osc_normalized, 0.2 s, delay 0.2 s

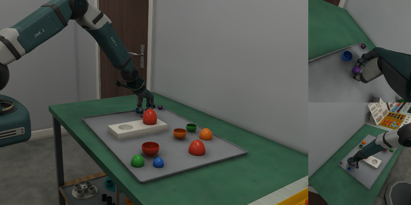R 698 69 20, 0 0 -100, 100 9 0, 19, tips 15 29 124, 24 63 125, 6 63 125. Base. Camera -111 -878 440, 65 71 -28, 75 -67 3

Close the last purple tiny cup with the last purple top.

[0.073, 0.018, 0.094, 0.000, 0.000, 0.000, 0.91, 0.000, 0.000, 0.000, 0.000, 0.000, 0.000, 0.000, 0.000, 0.000, 0.000, 0.000, 0.000]
